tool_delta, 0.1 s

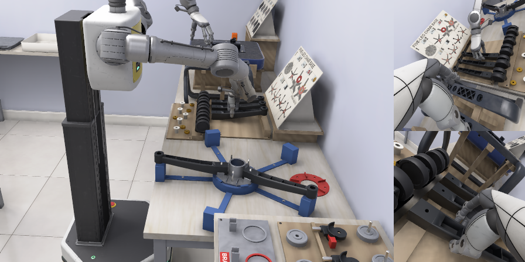R 199 794 1748, 0 100 0, 3 0 100, 31, tips 15 26 134, 25 73 136, 6 73 135, -11 72 132. L 32 527 2092, 0 100 0, -75 0 66, 104, tips 9 10 133, 25 -112 135, 6 -113 135, -11 -113 131. Base. Camera 1620, 2 46 89, 100 -4 0

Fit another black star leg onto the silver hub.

R500499499500500500482t504538485i498480493m500490496r500495498 L500500500t500500500i500500500m500500500 B500500500
